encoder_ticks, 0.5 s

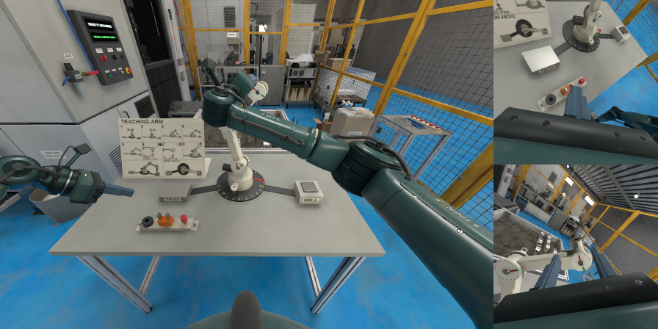R joints 86 0 -73 74 -8 -88 -155, 669 3 460, 96 -27 0, -18 -62 77, 58. L joints 19 76 -17 100 -70 61 -33, 476 353 209, 42 -59 -69, -69 -70 18, 0. Torso joints 478. Base. Head 0 36. Camera 117 1 572, 81 0 -59, 0 -100 0
3024,2051,1214,2890,1953,1048,288,58,2267,2915,1849,3188,1253,2737,1667,0,478,0,0,2048,2047,2458

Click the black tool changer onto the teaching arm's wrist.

3035,2020,1207,2844,1953,1066,280,58,2287,2834,1752,3073,1078,2762,1512,0,478,0,0,2048,2047,2457
